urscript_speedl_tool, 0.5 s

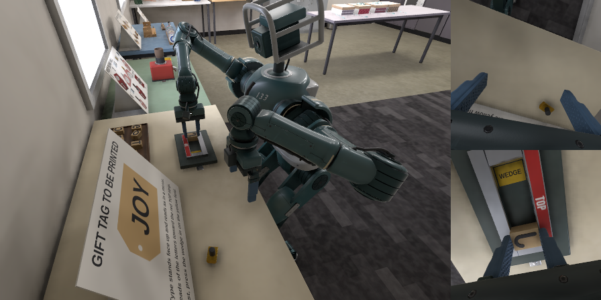R -144 573 868, 0 100 0, -97 0 -25, 39. L 38 482 494, 0 100 0, 36 0 -93, 110. Base. Camera 1463, -1 60 80, 100 1 0

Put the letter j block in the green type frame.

speedl(in_tool([-0.003, -0.001, 0.012, -0.01, -0.01, 0.00]), a=5) # right
rq_move(139) # right
speedl(in_tool([0.000, 0.000, 0.000, 0.00, 0.00, 0.00]), a=5) # left
rq_move(0) # left
set_base([0.000, 0.000, 0.000])
